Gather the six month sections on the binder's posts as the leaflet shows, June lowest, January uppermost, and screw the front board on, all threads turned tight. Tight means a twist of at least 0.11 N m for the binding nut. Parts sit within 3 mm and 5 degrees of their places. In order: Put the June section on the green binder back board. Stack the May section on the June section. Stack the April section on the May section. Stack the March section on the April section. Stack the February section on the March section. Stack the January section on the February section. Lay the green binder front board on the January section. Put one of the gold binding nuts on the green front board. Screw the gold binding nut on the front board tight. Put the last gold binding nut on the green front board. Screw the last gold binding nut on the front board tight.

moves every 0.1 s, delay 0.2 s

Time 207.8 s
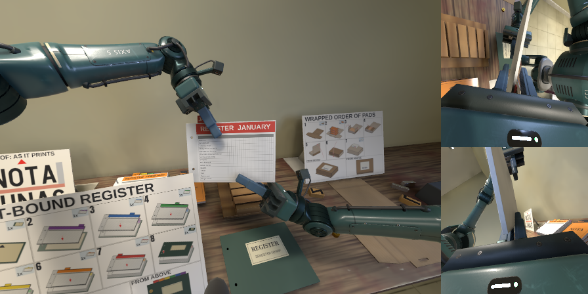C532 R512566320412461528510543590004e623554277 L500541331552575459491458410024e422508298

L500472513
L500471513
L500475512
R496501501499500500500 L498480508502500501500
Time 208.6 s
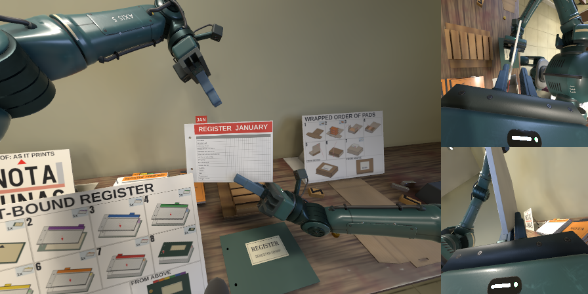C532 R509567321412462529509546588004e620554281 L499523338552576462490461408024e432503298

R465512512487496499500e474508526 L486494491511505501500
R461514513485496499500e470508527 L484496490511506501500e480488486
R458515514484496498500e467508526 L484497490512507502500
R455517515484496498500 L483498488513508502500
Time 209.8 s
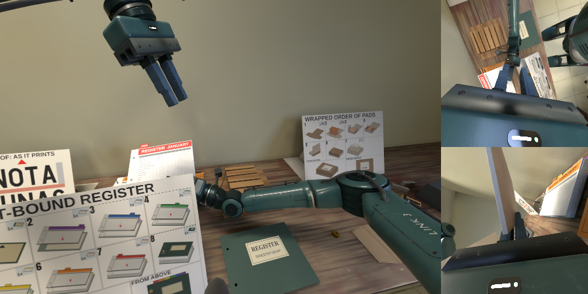C532 R453587338405490531503592538004e573566308 L478520325537593496462511408024e405495279

R459520508486502497500e458508499 L485502488511507503500
R463521507487502497500 L487502489510506503500
R467521506489502497500 L488501490509506502500
R473521505491503497500 L490501492507505501500
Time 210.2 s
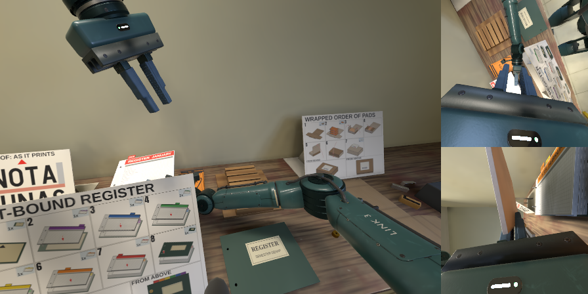C532 R435596341406502533508598516004e554570307 L471521319534594509452526416024e396496272

R479520504493503497500 L492501494505504501500
R486515503496502498500 L495501496504502501500
R494507501
R499501501500501500500
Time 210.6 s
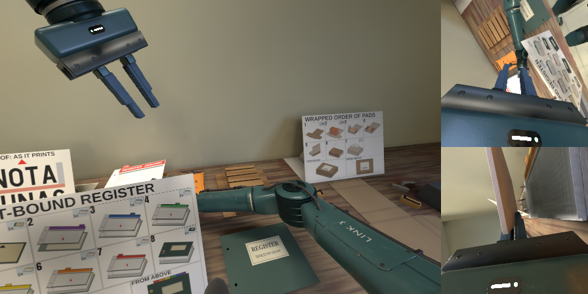C532 R424604343407510535512599504004e545572305 L468521316533593516446533422024e393498269

R501500501
hold
hold
R501503500500500500500
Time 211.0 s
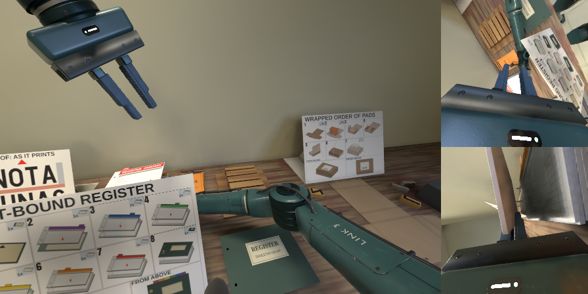C532 R423606343407511536513599502004e542573304 L467521316533593518446534423024e392498268

R501507500
R500508500
R499507499
R500505500
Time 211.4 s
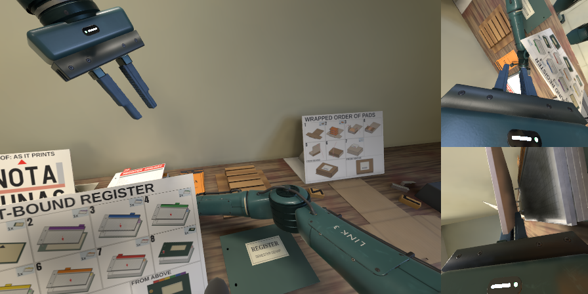C532 R423608343407511536513599502004e542574304 L467521316533593518446534423024e392498268

R500504500
hold
hold
R500500500
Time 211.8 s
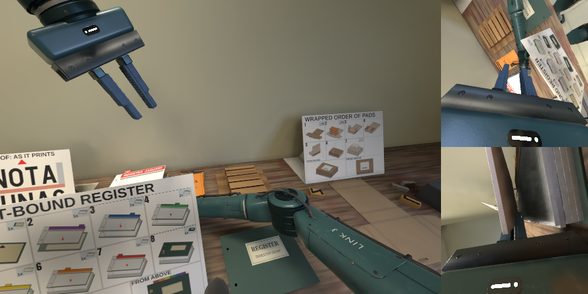C532 R423610343408511536513599502004e541576303 L467521316533593517446534423024e392498268

hold
hold
R500503500499500500500
R500505500499500499500
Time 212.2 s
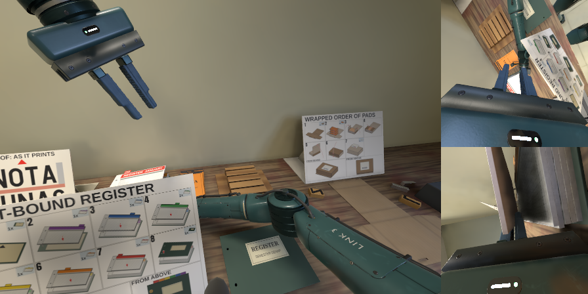C532 R423610343407511536513599502004e541576303 L467521316533593517446534423024e392498268

R500504500
R500501500500500500516
hold
hold
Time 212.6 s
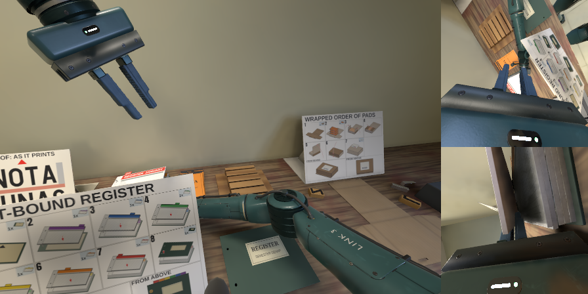C532 R423612343408513536514599501005e541577302 L467521316533593518446534423024e392498268

hold
hold
hold
R502500497
R505500494
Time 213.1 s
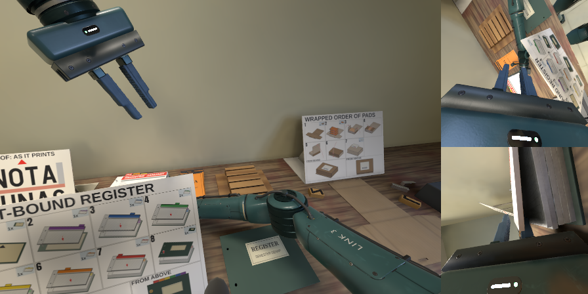C532 R423612343408512536513599501020e541577302 L467521316533593518446534423024e392498268

R507500492
R509500490
R510500488
R512499487
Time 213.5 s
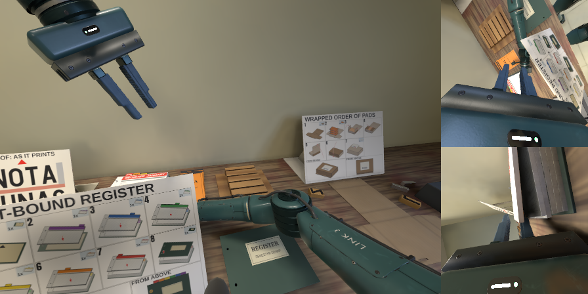C532 R425612340408512536513599501020e545577303 L467521316533593517446534423024e392498268

R516488488498497499500
R520478491497495499500
R525474494497495501500
R528475495497496503540
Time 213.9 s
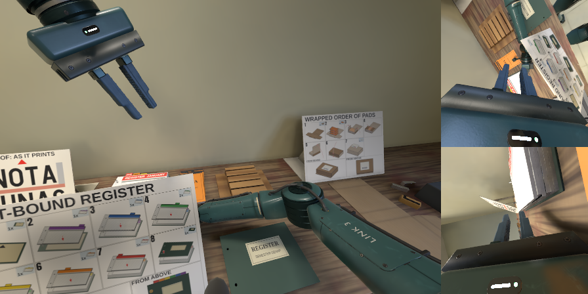C532 R432607335407514533514599499020e554571307 L467521316533593518446534423024e392498268

R534476495498498504540
R539479494499499505540e545504494
R543483491499499507537e550515486
R547487488500500508500
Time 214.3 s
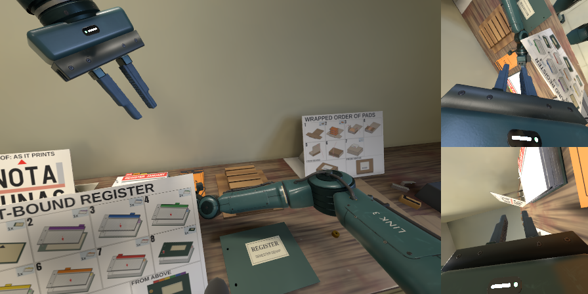C532 R447597333405510529509599496040e571567308 L467521316533593518446534423024e392498268

R550489486501501508500
R550490484501501507500
R550493483501500507500
R550495482501500507500
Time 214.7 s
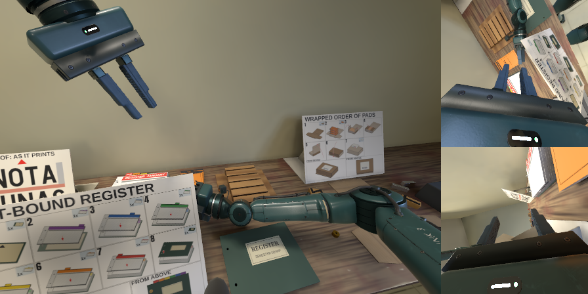C532 R466592328405501530500600496068e588572301 L467521316533593517446534423024e392498268

R550498481501500505500e542486474
R550499481501500504500e538477477
R550501481502499504500e535474476
R550503480502497503500
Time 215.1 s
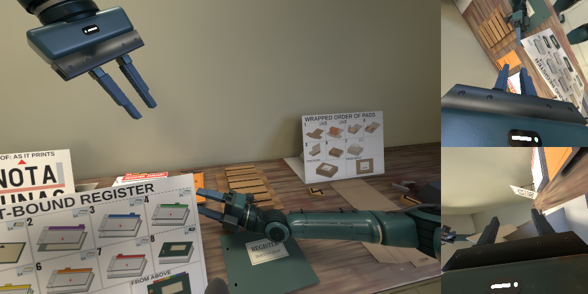C532 R490591319405492531492600498068e612569286 L467521316533593517446534423024e392498268

R549504480501496501500
R549506480501496500500
R549507479502494499500
R549508479502493498500
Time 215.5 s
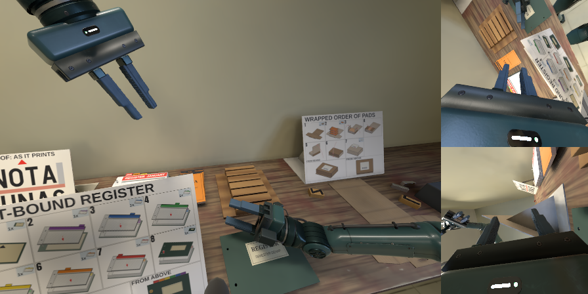C532 R512592311404490526490599500068e625558273 L467521316533593517446534423024e392498268

R548510479501492496500e519484461
R548511478501491494500e516488458
R549513478501490493500e512490460
R549514479501489492500
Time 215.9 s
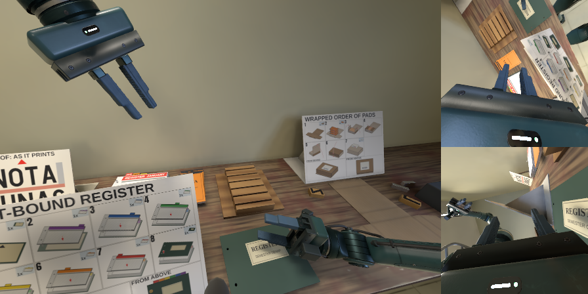C532 R533595301401495516495600502068e633550256 L467521316533593517446534423024e392498268

R548516479500489492500
R547516479500489491500
R544516480499490491500
R540515482499490491500
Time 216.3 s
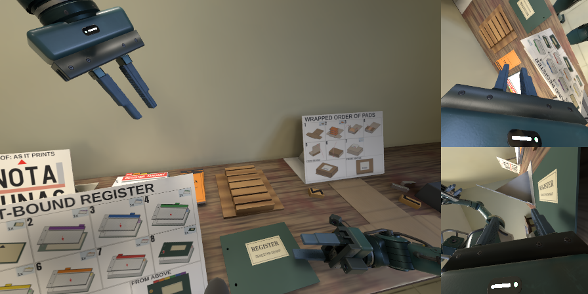C532 R554601292400507500507600502068e636547242 L467521316533593518446534423024e392498268

R533514485499491492500
R526512489499493494500
R515508494
hold
